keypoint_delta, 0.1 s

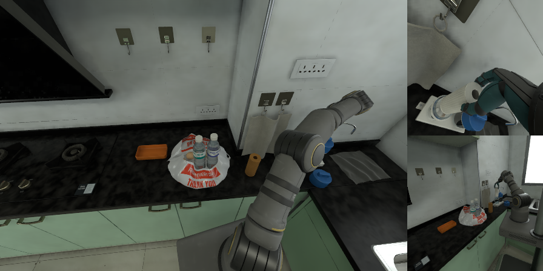R 487 460 536, 0 100 0, 18 0 98, 45, tips 13 12 105, 17 69 105, 3 70 105. Base. Head -16 44. Camera 728, 0 69 72, 100 0 0

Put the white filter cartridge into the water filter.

R499502499503500515498500486t501528493i499484497m501488498 B500500500 E500500
